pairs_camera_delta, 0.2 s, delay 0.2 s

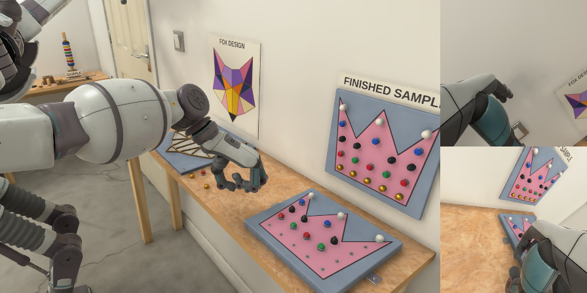R 48 113 768, 4 89 45, 97 8 -23, 7, tips 24 39 133, 26 78 135, 9 54 93. L -285 -560 1114, 33 73 59, -82 53 -20, 119, tips 22 14 152, 30 -130 154, 6 -130 154. Base. Camera 1346, -3 -89 -46

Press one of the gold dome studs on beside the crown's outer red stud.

R: position x=-64 y=-26 z=+63 rotation rx=-0.1 ry=-1.3 rz=-0.2 thumb thumb_x=+0 thumb_y=+0 thumb_z=+0 index index_x=+0 index_y=+0 index_z=+0 middle middle_x=+0 middle_y=+0 middle_z=+0 | L: position x=+1 y=+0 z=+0 | base forward=+0 left=+0 turn_left=+0.0
